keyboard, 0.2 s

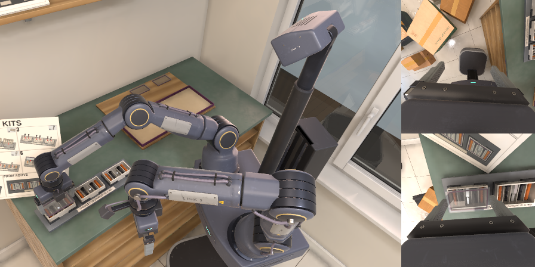R -371 1066 644, -7 100 7, 71 0 71, 100. L -46 816 427, 0 100 0, -35 0 94, 110. Base. Camera 1135, 9 71 70, 99 -13 0

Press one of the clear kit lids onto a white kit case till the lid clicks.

R> a1 f5 w1 q1 x10
